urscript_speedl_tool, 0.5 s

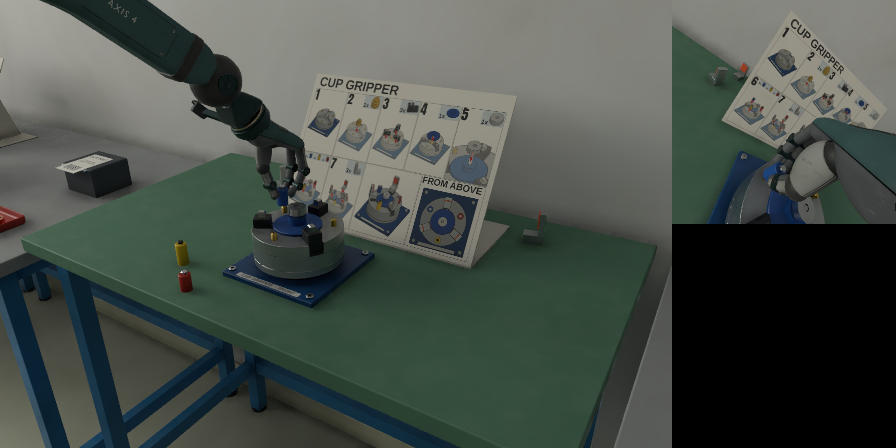R -104 381 934, -2 100 1, 79 1 62, 12, tips 15 32 124, 24 59 125, 6 59 125. Base. Camera 505, -1 43 90, 100 3 0

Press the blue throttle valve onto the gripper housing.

speedl(in_tool([0.000, -0.001, 0.014, 0.00, 0.00, 0.00]), a=5)
rq_move(255)
set_thumb([0.000, 0.000, 0.000])
set_index([0.000, 0.000, 0.000])
set_middle([0.000, 0.000, 0.000])
set_base([0.000, 0.000, 0.000])
